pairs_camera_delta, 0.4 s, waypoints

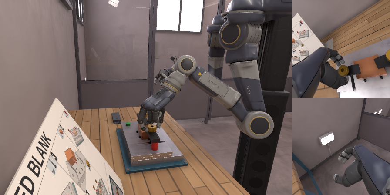R 90 -103 1397, -47 86 -20, -69 -22 69, 42, tips 15 18 124, 24 75 125, 6 75 125, -10 40 66, -21 39 59. L 19 101 678, -3 96 28, 88 -11 47, 38, tips 15 -21 124, 24 -73 125, 6 -74 125, -10 -41 65, -21 -39 59. Base. Camera 1212, 3 -96 -27

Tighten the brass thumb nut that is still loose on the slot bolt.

R: position x=-1 y=+0 z=+1 rotation rx=-0.1 ry=+0.0 rz=+0.0 thumb thumb_x=+0 thumb_y=+0 thumb_z=+0 index index_x=+0 index_y=+0 index_z=+0 ring ring_x=+0 ring_y=+0 ring_z=+0 little little_x=-1 little_y=+0 little_z=+0 | L: position x=+0 y=+0 z=+1 rotation rx=+0.6 ry=-42.4 rz=-12.4 grip=-1 thumb thumb_x=+0 thumb_y=+0 thumb_z=+0 index index_x=+0 index_y=+0 index_z=+0 ring ring_x=+0 ring_y=+1 ring_z=+1 little little_x=+0 little_y=+0 little_z=+0 | base forward=+0 left=+0 turn_left=+0.0
